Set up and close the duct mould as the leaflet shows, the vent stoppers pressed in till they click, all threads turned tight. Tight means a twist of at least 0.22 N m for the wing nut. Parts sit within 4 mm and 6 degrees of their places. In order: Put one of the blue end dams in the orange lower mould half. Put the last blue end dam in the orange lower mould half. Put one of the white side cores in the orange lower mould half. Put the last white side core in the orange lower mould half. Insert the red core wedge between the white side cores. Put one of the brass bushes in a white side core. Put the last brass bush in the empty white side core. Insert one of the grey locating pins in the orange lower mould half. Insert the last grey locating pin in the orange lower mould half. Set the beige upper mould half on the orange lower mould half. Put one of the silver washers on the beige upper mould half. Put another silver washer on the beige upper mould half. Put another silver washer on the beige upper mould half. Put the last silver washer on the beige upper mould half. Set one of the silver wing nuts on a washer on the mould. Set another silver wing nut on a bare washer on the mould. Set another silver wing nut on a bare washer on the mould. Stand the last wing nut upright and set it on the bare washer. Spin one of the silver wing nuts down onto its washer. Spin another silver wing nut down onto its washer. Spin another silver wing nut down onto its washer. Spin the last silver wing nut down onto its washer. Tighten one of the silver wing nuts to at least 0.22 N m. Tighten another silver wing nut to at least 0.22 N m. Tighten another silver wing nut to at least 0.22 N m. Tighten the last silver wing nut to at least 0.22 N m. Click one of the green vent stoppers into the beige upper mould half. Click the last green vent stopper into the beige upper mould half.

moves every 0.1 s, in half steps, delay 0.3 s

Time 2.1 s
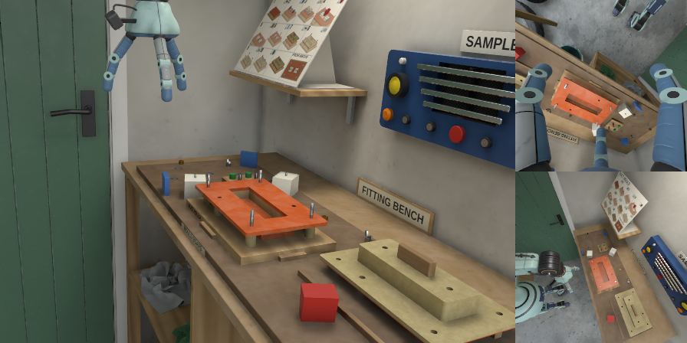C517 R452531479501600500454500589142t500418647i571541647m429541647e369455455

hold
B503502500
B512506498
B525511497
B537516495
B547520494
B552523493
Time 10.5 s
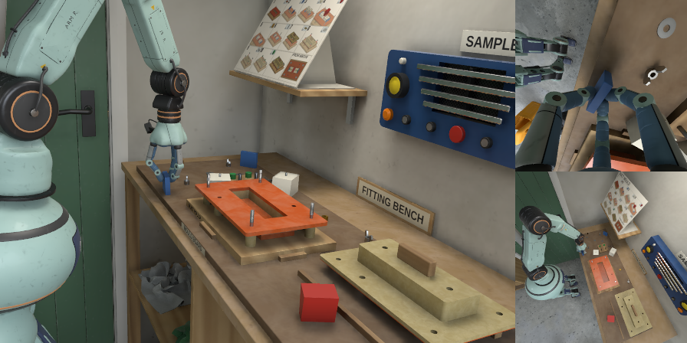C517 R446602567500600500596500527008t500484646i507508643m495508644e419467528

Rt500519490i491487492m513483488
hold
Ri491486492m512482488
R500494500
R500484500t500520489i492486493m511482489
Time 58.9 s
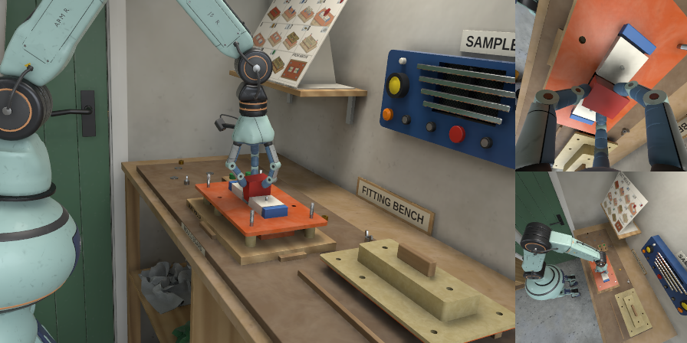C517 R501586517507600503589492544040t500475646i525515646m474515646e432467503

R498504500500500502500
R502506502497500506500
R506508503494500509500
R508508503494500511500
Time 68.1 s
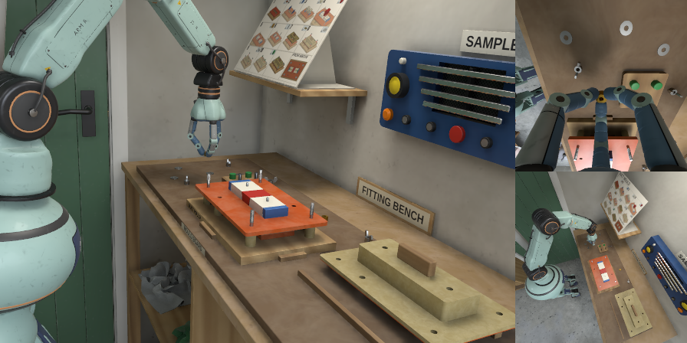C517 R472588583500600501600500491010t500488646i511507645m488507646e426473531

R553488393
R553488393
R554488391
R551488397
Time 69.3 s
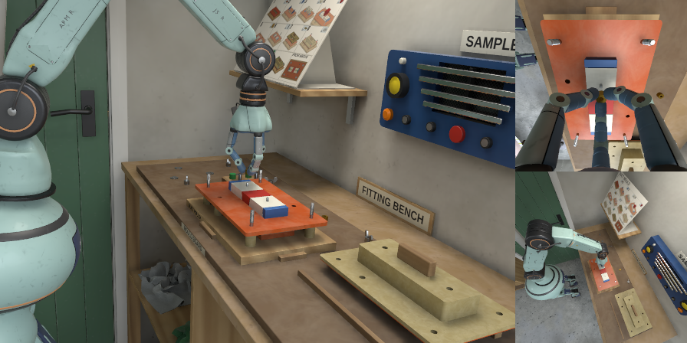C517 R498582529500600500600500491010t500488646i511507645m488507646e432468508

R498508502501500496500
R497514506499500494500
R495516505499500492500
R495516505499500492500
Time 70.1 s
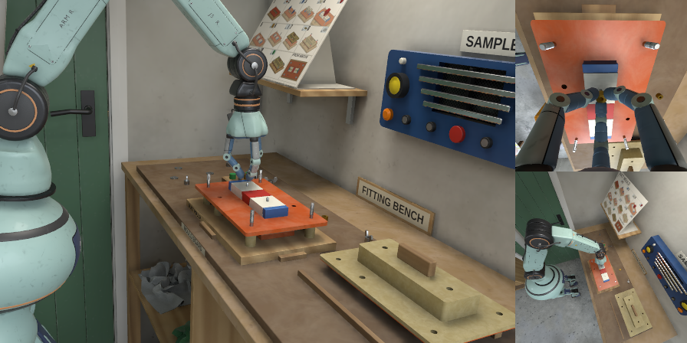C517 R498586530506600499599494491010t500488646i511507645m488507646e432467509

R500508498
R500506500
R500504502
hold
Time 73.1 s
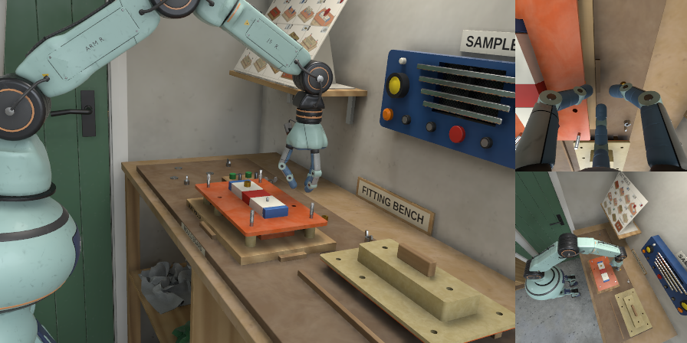C517 R537592531500600500600500491028t500478646i519511646m481511646e460495512

R510522502
hold
hold
R500500500
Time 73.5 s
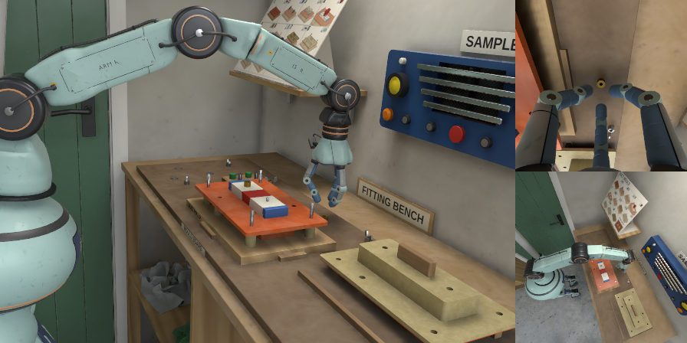C517 R547600531500600500600500491028t500478646i519511646m481511646e467508513

R500502500
R500512500
R498526500
R498538500
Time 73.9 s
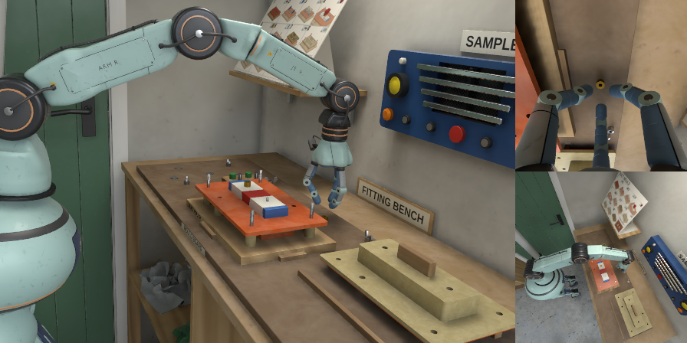C517 R547600531500600500600500491028t500478646i519511646m481511646e467508513

R500542500
R500536500
R500522500
hold
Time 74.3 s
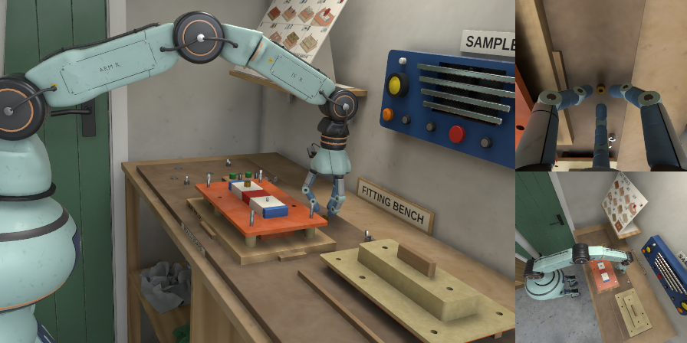C517 R547607531500600500600500491028t500478646i519511646m481511646e468511513

R500504500i500500501
Rt500502499i497498499m503498499
Rt500506498i492495497m508495497
Rt500510496i487492494m513492494
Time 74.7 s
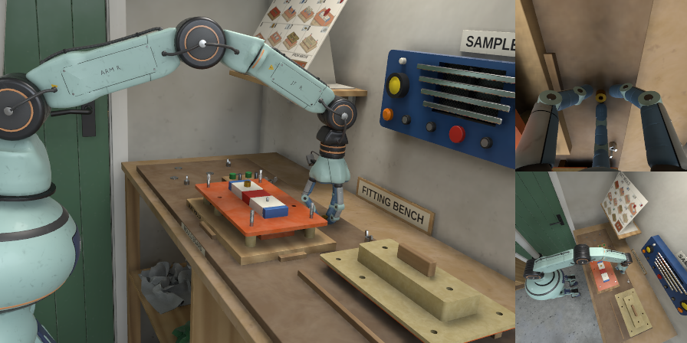C517 R547609531500600500600500491028t500478646i519511646m481511646e469513513

Rt500509497
Rt500507498m508496497
hold
Rm506496497
Ri494496497
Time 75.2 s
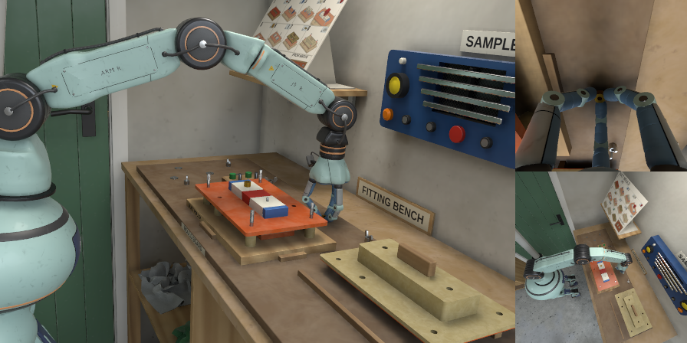C517 R547610531500600500600500491011t500484644i511506643m489506643e469513513

hold
hold
Rt500503499i497498499m503498499
Rt500501500i500500499m501500500
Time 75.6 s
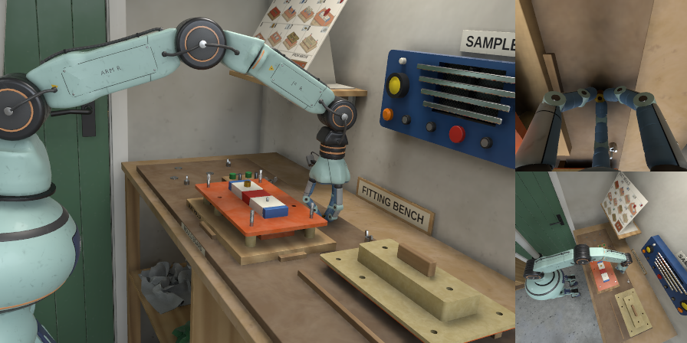C517 R547610531500600500600500491011t500485644i511506643m490506643e469513513

Rt500498500i502501500m498501500
hold
Rt500498500
hold
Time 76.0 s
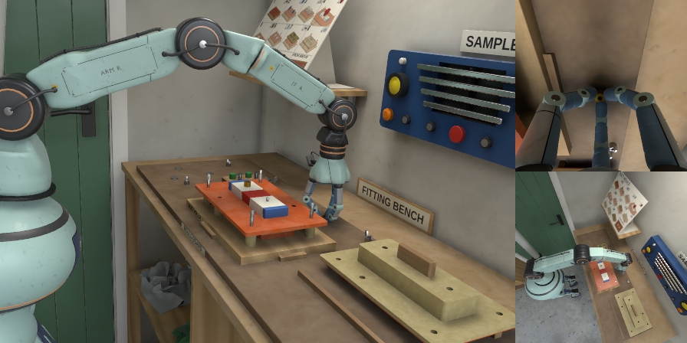C517 R547610531500600500600500491012t500484645i512507643m489507644e469513513

hold
hold
R500480500
R500458500t500498501
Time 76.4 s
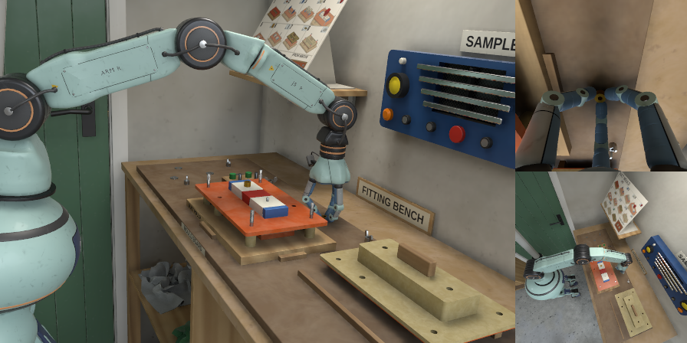C517 R547610531500600500600500491015t500483644i513507643m488508644e469513513

R500450500t500498501i502501501m497502501
R500456500t500497501i504502502m495503502
R500474500t500497501i505503502m495503502
R500490500i504502502m496502502
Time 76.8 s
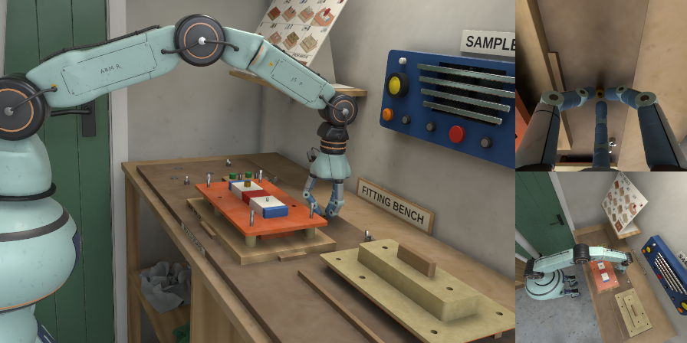C517 R547604531500600500600500491016t500482645i513507643m488507644e468509513

Ri503502502
Ri502501501
hold
hold
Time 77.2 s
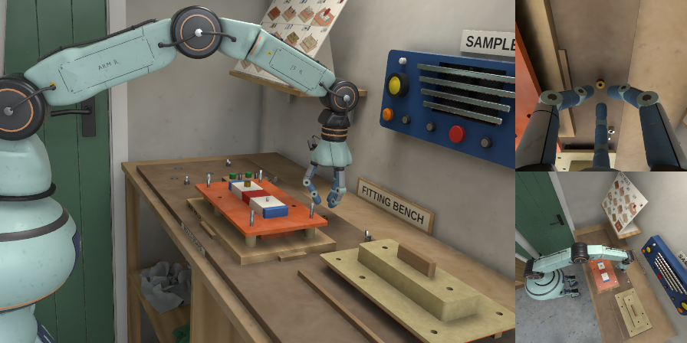C517 R547599531500600500600500491025t500479646i517510646m482510646e467508513

Rm499500500
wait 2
R500512500
R498526500
R498536502
R498540502
R500536500
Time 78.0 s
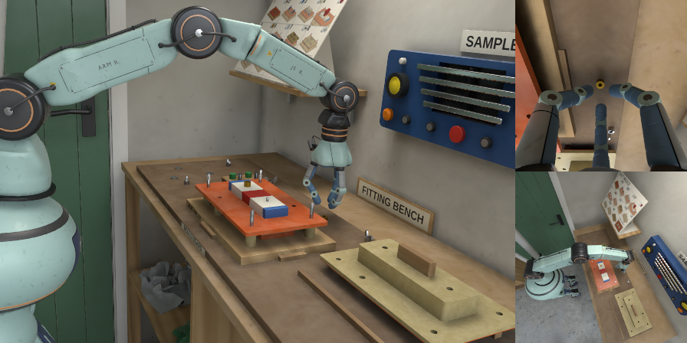C517 R546601531500600500600500491027t500479646i519511646m481511646e467509513

R500524500
R500510500
hold
hold
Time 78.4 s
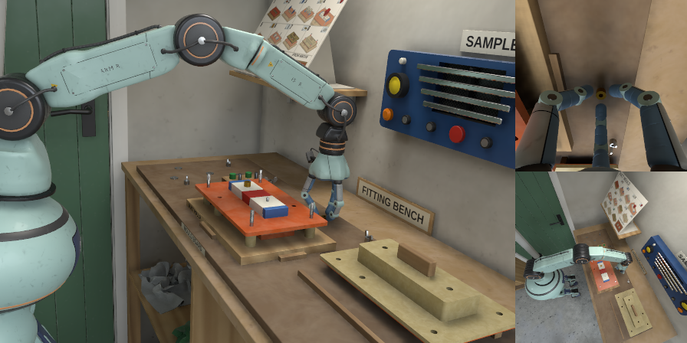C517 R546609531500600500600500491027t500479646i519511646m481511646e469512513

Rt500504500i496498500m504498500
hold
hold
Rt500504500i496498500m504498500
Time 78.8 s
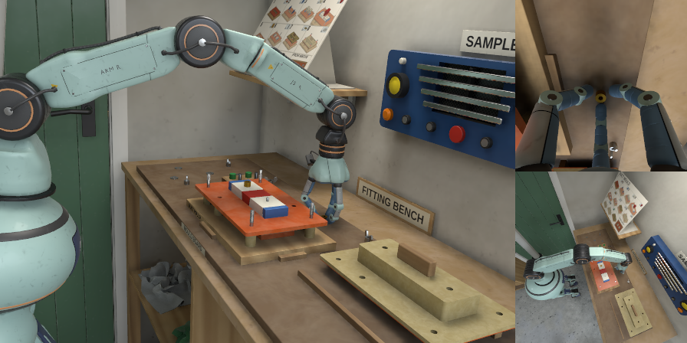C517 R546609531500600500600500491026t500479646i518511646m482510646e469512513

Ri496498500
Rt500504500m504498500
Rt500504500i496498500m504498500
Rt500500501i496498500m501499500
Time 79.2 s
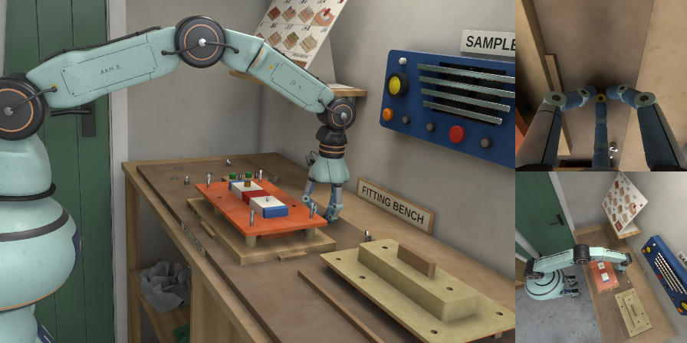C517 R546609531500600500600500491016t500485646i514508646m486508646e469512513

Rt500502499i497498498m503498498
Rt500506496i492495495m508495495
Rt500510494i488493492m513492492
Rt500510495i488493493
hold
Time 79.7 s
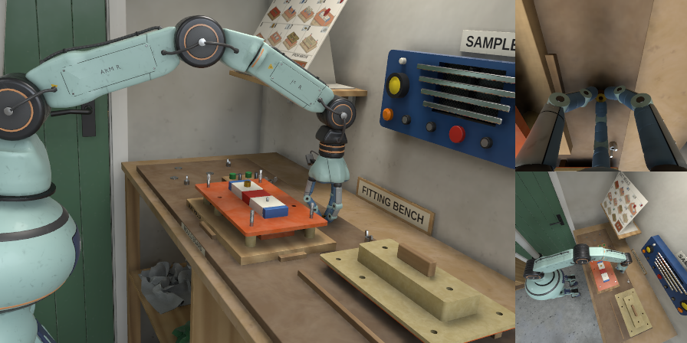C517 R546609531500600500600500491012t500486647i512507646m487507646e469512513

Ri490493494
hold
hold
R500490500
R500476500
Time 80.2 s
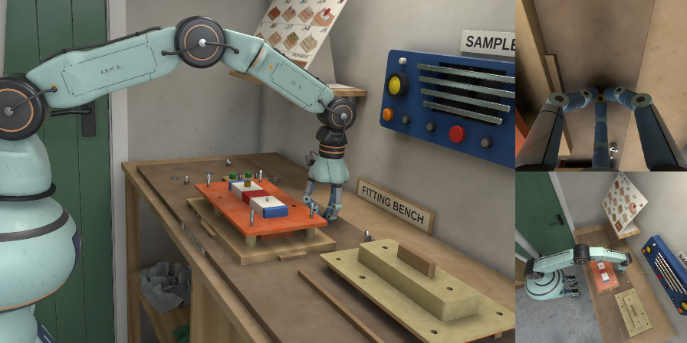C517 R546610531500600500600500491010t500487646i511507645m488507645e469512513

R496450497
R485432490
R453432466
R422442443
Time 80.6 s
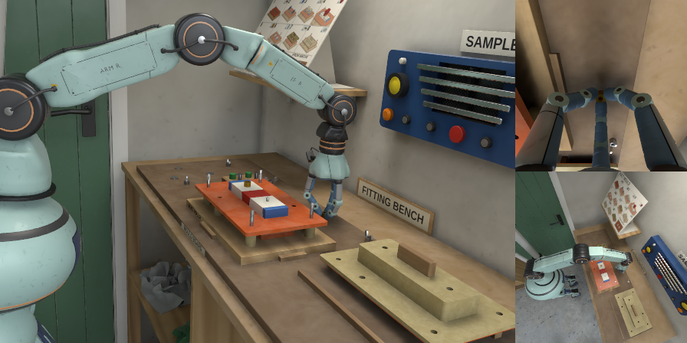C517 R546604531500600500600500491010t500487646i511507645m488507645e467509513

R405452432
R402456430
R402458430
R407460435
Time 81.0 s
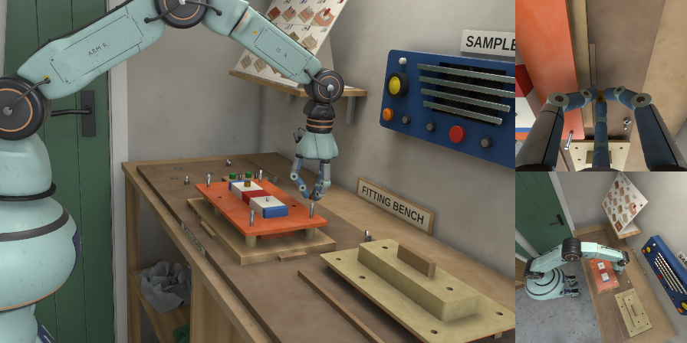C517 R532591521501600500600499491010t500487646i511507645m488507645e456488507

R429470450
R453480466
R477492482
Ri490492494m511493494
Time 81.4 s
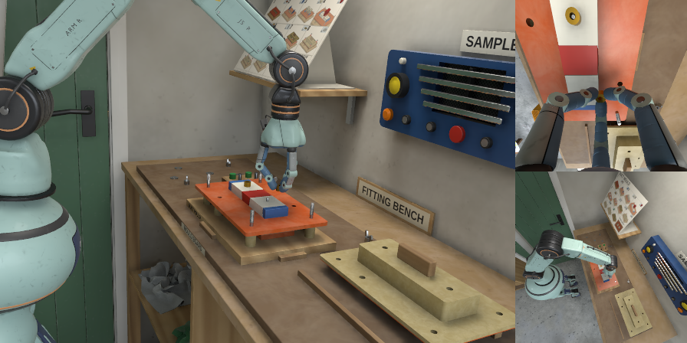C517 R513583508501600500600499491010t500487646i511507645m489507645e441472501

R500500500
R502500500500500502500
hold
R500500500
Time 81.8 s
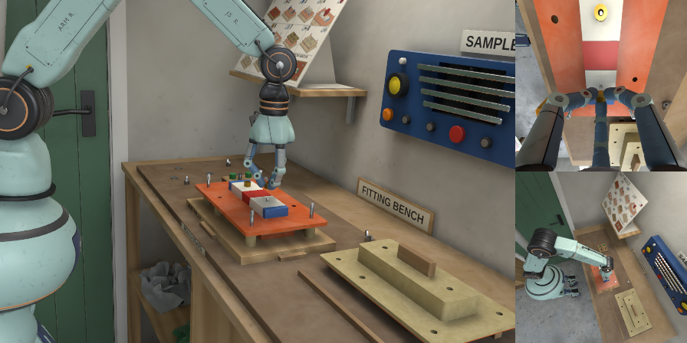C517 R510582506500600500600500491010t500487646i511506645m489507645e438470500

R500500500
R500508500
R500516502
R500518502
R500516502
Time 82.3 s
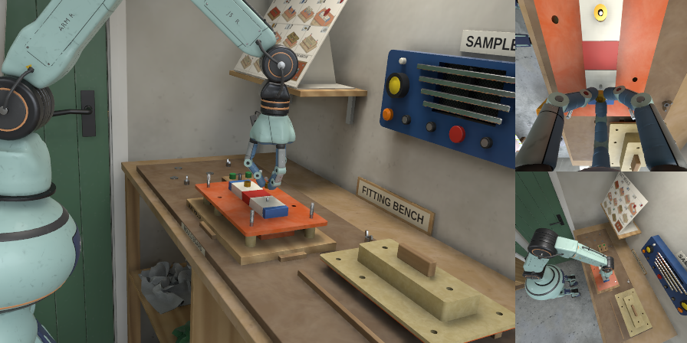C517 R510582506500600500600500491010t500486646i511506645m489507645e439471500

R500512500
R500512498
R501510496
R503508494
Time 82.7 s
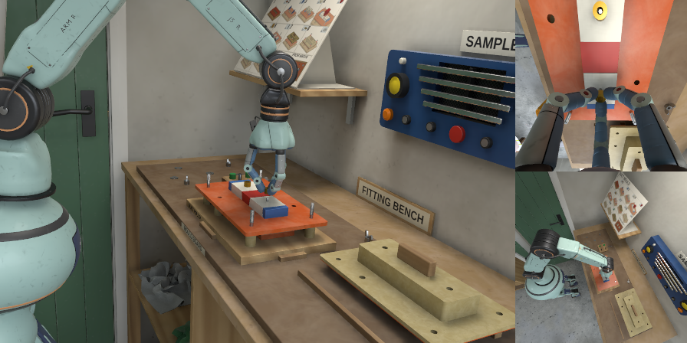C517 R510586506500600500600500491010t500486646i511506645m489507645e441472500

R503506496t500510495m510492494
R500506500
hold
R500504500
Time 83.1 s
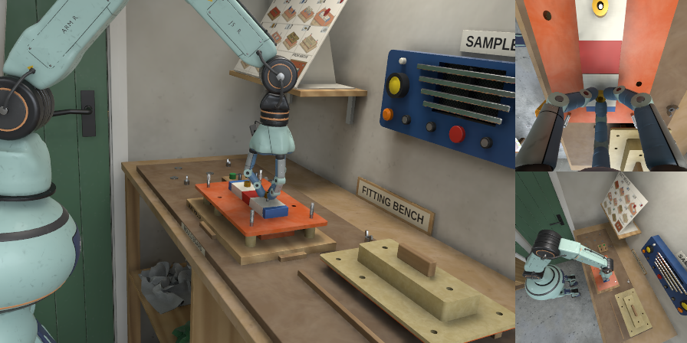C517 R510588505500600500600500491010t500486646i511506645m489507645e442473500

hold
R500500500
hold
R500502500
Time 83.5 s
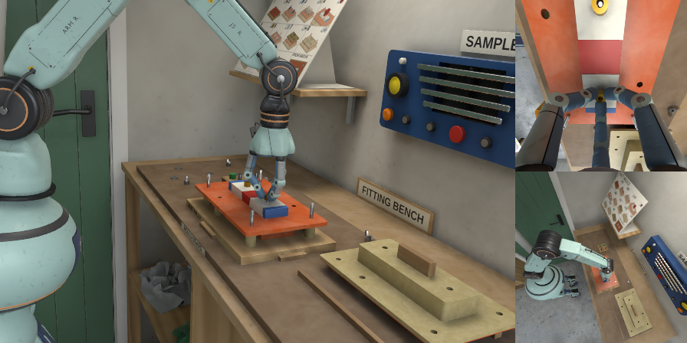C517 R510589505500600500600500491010t500486646i511506645m488506646e442473500

R500504500t500508496i493495496m508494496
R500504500t500503499i497498499m503498499
Rt500499500i501500500m499500500
Rt500497500i503501500m498501500
Rt500495500i504502500m496502500
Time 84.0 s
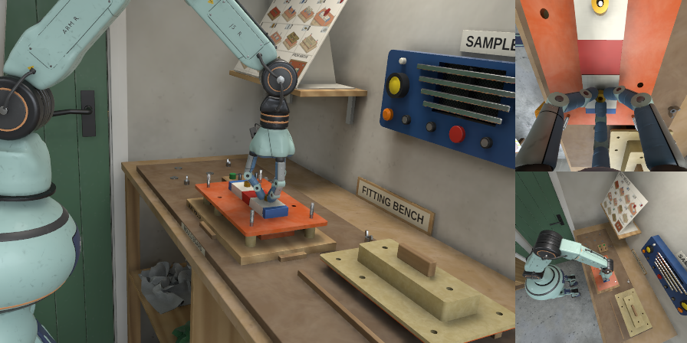C517 R510589505500600500600500491011t500486646i511506646m488507646e442473500

Rt500493500i506504500m494504500
Rt500495500m495503500
hold
hold
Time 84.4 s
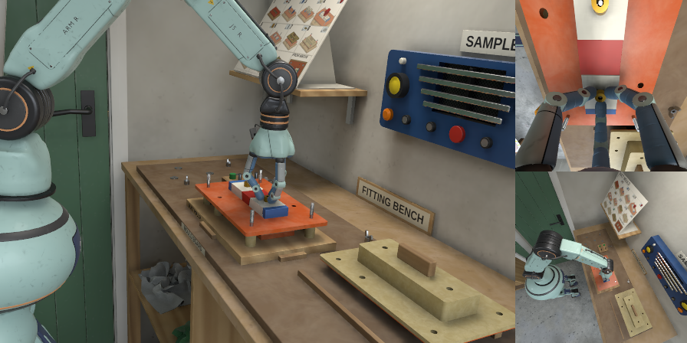C517 R510589505500600500600500491018t500482646i514508646m485508646e442473500

hold
R499478504
R498460514t500505499i494497498m506497498
R488462549t500499500i500500501m500501500
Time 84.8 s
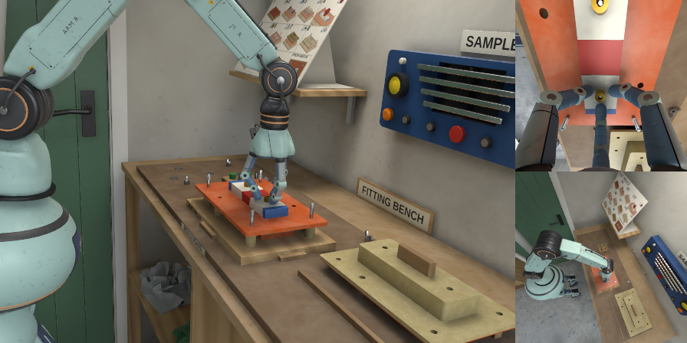C517 R510589505500600500600500491027t500478646i519511646m481510646e442473500

R480478586t500506497i492495496m509495496
R477490610t500498501i502501501m498501501
R475500618t500499501
R473504621
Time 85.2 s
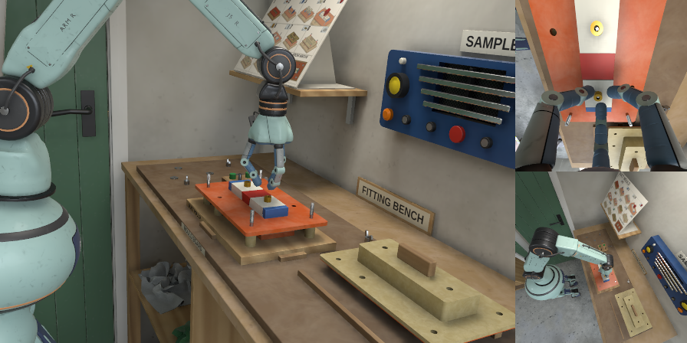C517 R508582515500600500600500491022t500480645i516509645m484509645e438470504

R473504619
R475504622
R475506620
R475504622
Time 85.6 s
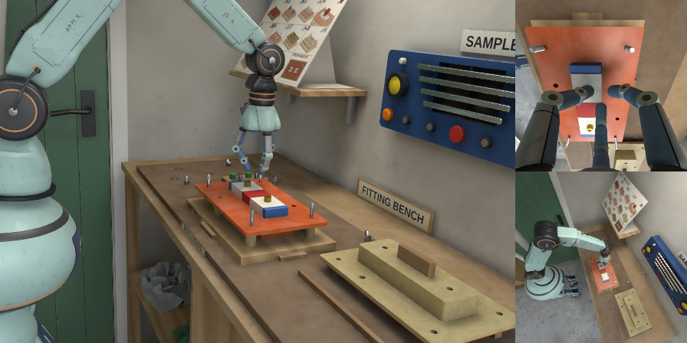C517 R502582541500600499600500491025t500479646i517510646m482510646e436471514

R473506619
R474516611
R478528598
R489536559
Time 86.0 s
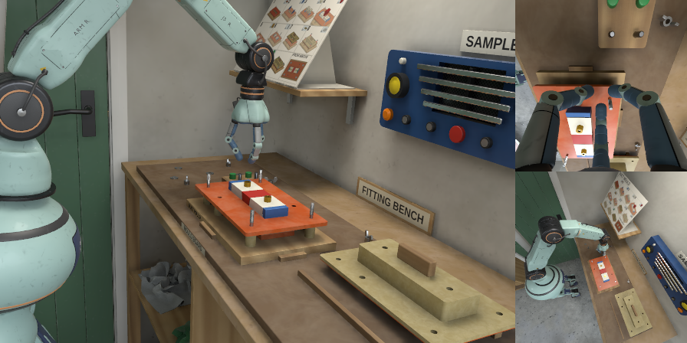C517 R496584567500600499600500491025t500479646i518510646m482510646e436476525

R497540522
R500526502
hold
hold
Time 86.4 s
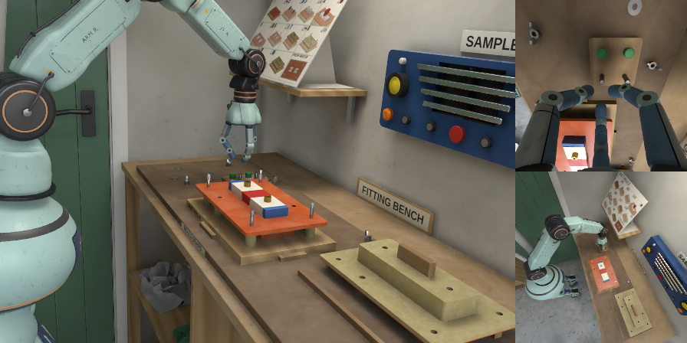C517 R494591581500600500600500491025t500479646i518510646m482510646e438482534

hold
R500512500
R500526502
R499538504
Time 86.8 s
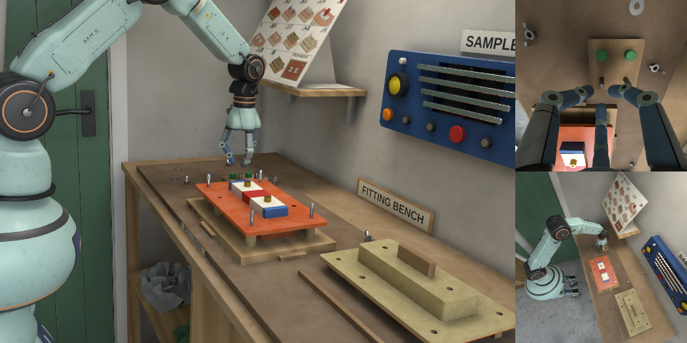C517 R493592581500600500600500491025t500479646i518510646m482510646e438482534

R499542504
R500536502
R500524500
R500510498
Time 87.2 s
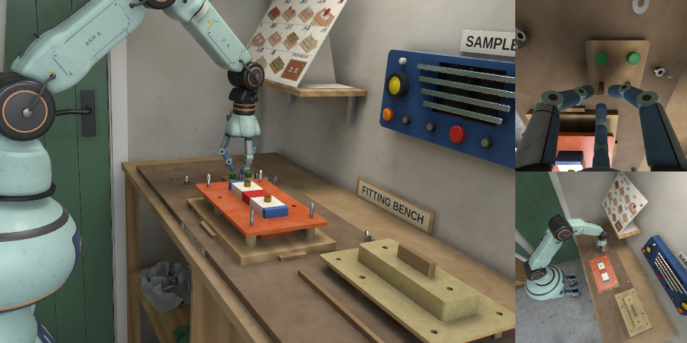C517 R493599582500600500600500491025t500479646i518510646m482510646e440486536

R500504498
hold
Rt500504500i496498500m504498500
hold
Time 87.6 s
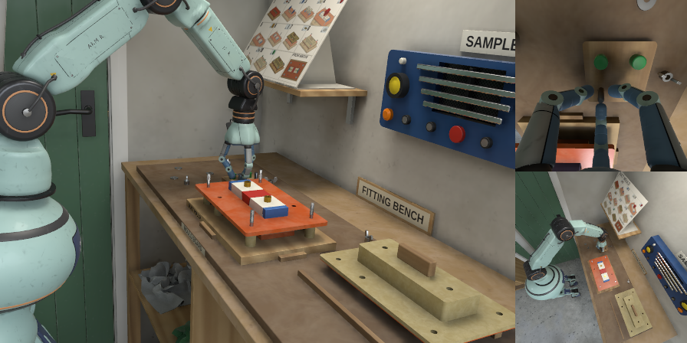C517 R493602582500600500600500491025t500479646i518510646m482510646e441487537

Rt500504500
Rt500504500i496498500m504498500
Rt500504500i496498500m504498500
Rt500504500i496498500m504498500
Rt500504500i496498500m504498500
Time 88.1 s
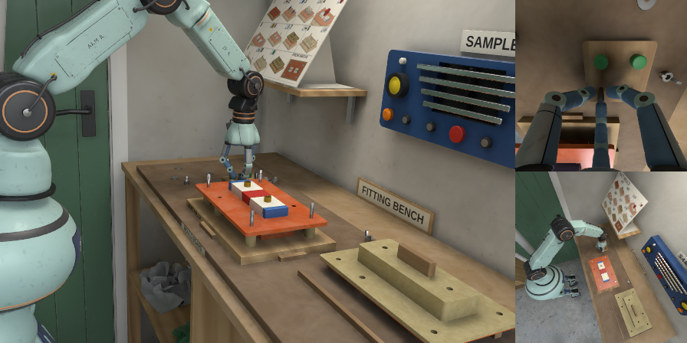C517 R493602582500600500600500491016t500484646i514508646m486508646e441487537

Rt500504500i496498500m504497500
Rt500500501i498499500m500499500
Rt500503498i495497497m505497497
Rt500507495i490494493m510494493
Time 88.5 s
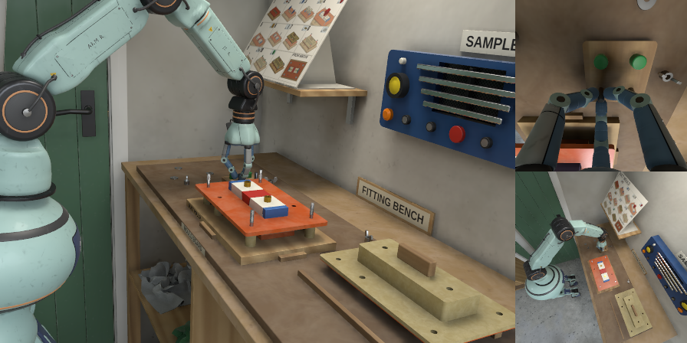C517 R493602582500600500600500491008t500488647i510506647m490506647e441487537

Rt500511494i487492491m514492491
Ri488493492m513493492
Ri489493493
hold
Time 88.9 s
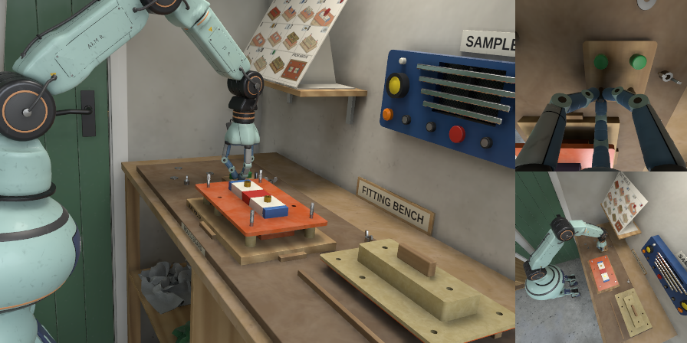C517 R493602582500600500600500491005t500489646i509505646m491505646e441487537

hold
R498490500
R496480499
R485468494
R475456480
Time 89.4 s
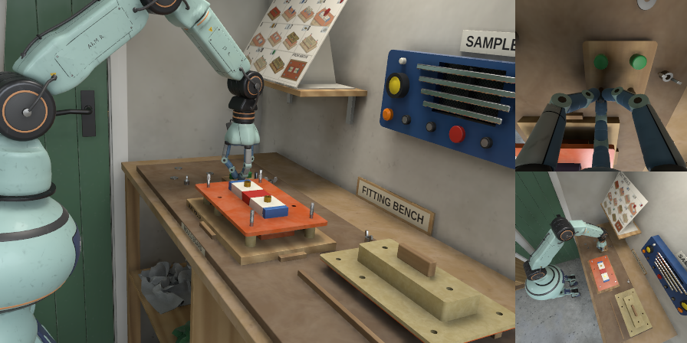C517 R493602582500600500600500491005t500489646i508505646m491505646e441487536

R473452451
R480452422
R485456400
R489462393
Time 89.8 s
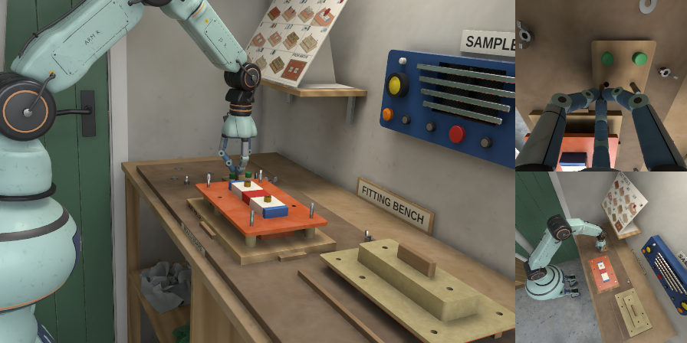C517 R489593577500600500600500491005t500489646i508505646m491505646e436479531

R491466393
R492466396
R491464391
R491468393
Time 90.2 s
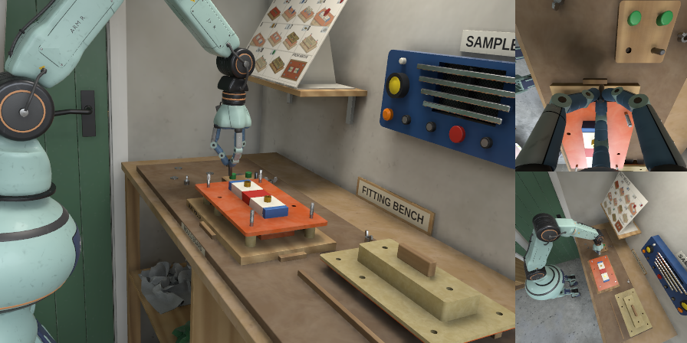C517 R486586557500600501600500491005t500489646i508505646m491505646e429468518

R492480399
R492496410
R493512432
R494520459
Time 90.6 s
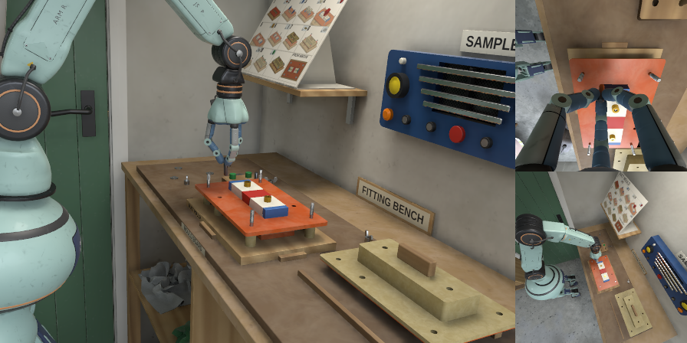C517 R484579534500600501600500491005t500489646i508505646m491505646e421461507

R499514484
R499504496
R500500500
hold
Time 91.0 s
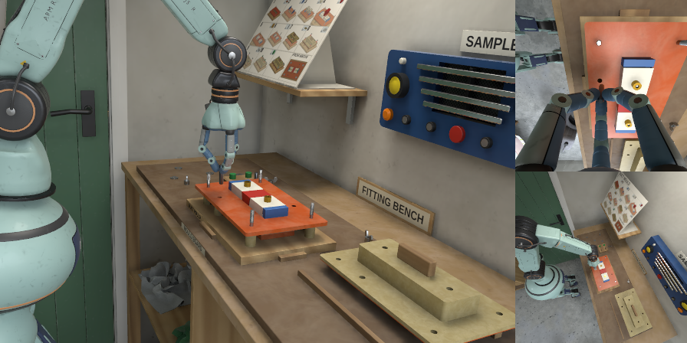C517 R483581521500600501600500491005t500489646i508505646m491505646e421461504

R500502500
R500510502498500502500
R500518502
R502522502497500504500
R500522502497500504500
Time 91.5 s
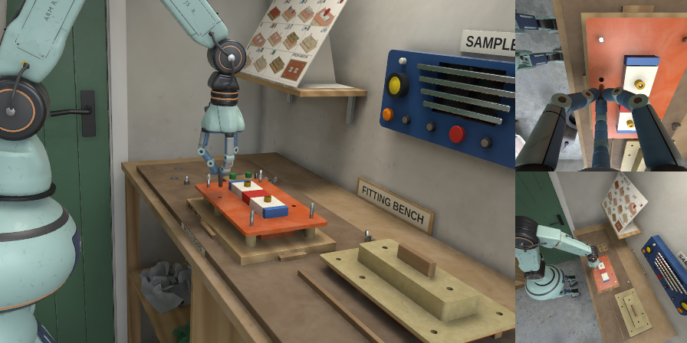C517 R483582521500600500600500491005t500489646i508505646m491505646e422461504

R500518500m511492493
R500512498
R500508498
R500508498
